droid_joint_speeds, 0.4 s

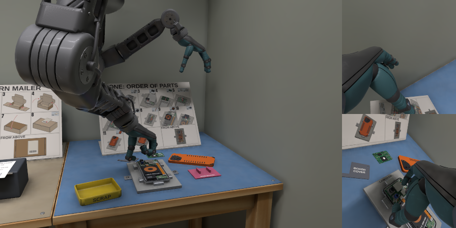R joints -21 20 -64 100 -44 -50 60, 140 30 40, -1 0 -100, 91 41 -1, 30, tips 16 16 107, 16 78 107, 6 43 74, -10 40 66. L joints -11 19 -8 139 6 -89 20, 402 220 328, 0 0 -100, -100 0 0, 96, tips 15 12 123, 21 -106 124, 4 -106 125, -13 -107 122. Torso joints 590. Base. Camera -23 -805 368, 30 93 -20, 95 -30 1

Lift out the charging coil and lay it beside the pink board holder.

[-0.25, 0.02, 0.29, 0.09, -0.25, -0.18, 0.54, 0.69, 0.000, 0.000, 0.000, 0.000, 0.000, 0.000, 0.000, 0.000, 0.000, 0.000, 0.000, 0.000, 0.00, 0.00, 0.00, 0.00, 0.00, 0.00, 0.00, 0.00, 0.000, 0.000, 0.000, 0.000, 0.000, 0.000, 0.000, 0.000, 0.000, 0.000, 0.000, 0.000, 0.000, 0.000, 0.000, 0.000]
